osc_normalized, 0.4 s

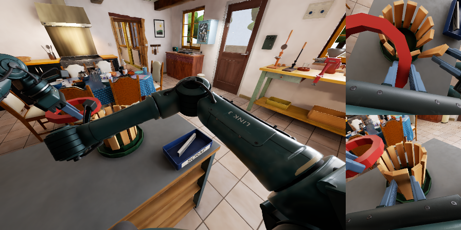R 532 96 198, 86 -11 -50, -13 -99 0, 31. L 603 189 234, 16 -40 -90, -92 -38 0, 26. Base. Camera 113 -31 491, 78 -29 -56, -35 -94 0

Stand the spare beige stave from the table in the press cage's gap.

[0.080, -0.010, -0.010, 0.013, -0.004, -0.014, 0.99, 0.000, 0.000, 0.000, 0.000, 0.000, 0.000, 1.00, 0.000, 0.000, 0.000]
